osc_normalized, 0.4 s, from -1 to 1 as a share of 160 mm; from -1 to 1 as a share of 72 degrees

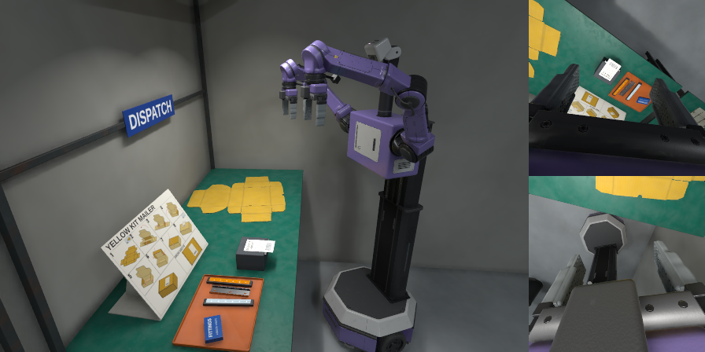R 428 -211 491, 1 0 -100, 0 -100 0, 94. L 498 222 559, 1 0 -100, 0 100 0, 94. Base. Camera 961 1220 797, -25 -89 -38, -96 28 -3

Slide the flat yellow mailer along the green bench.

[-0.003, -0.008, 0.004, 0.000, 0.000, 0.000, -1.00, 0.006, -0.009, 0.002, 0.000, 0.000, 0.000, -1.00, 0.624, -0.059, -0.158]
